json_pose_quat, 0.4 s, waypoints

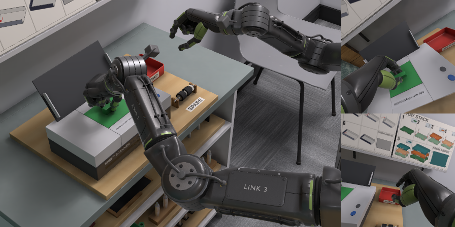R 553 -268 212, 59 20 -78, 76 -47 46, 15, tips 15 26 124, 15 68 126, 7 44 74, -10 40 66, -21 39 60. L 658 -49 124, 1 -15 -99, -95 29 -5, 7, tips 15 -38 124, 24 -60 125, 6 -60 125, -10 -40 60, -21 -39 55. Base. Camera 172 812 952, 26 -70 -66, -94 -35 0
{"right": {"position": [0.553, -0.268, 0.212], "rotation": [0.082, 0.795, 0.510, 0.319], "gripper": 0.015, "thumb": [0.015, 0.026, 0.124], "index": [0.015, 0.068, 0.126], "middle": [0.007, 0.044, 0.074], "ring": [-0.010, 0.040, 0.066], "little": [-0.021, 0.039, 0.060]}, "left": {"position": [0.658, -0.049, 0.124], "rotation": [0.041, 0.591, -0.803, 0.064], "gripper": 0.007, "thumb": [0.015, -0.038, 0.124], "index": [0.024, -0.060, 0.125], "middle": [0.006, -0.060, 0.125], "ring": [-0.010, -0.040, 0.060], "little": [-0.021, -0.039, 0.055]}, "base": [0.000, 0.000, 0.000]}

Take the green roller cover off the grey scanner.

{"right": {"position": [0.552, -0.268, 0.213]}, "left": {"position": [0.658, -0.049, 0.147], "rotation": [0.040, 0.591, -0.803, 0.066], "gripper": 0.000, "thumb": [0.025, -0.089, 0.083], "index": [0.018, -0.030, 0.109], "middle": [0.004, -0.030, 0.105], "ring": [-0.010, -0.040, 0.058], "little": [-0.021, -0.040, 0.053]}}
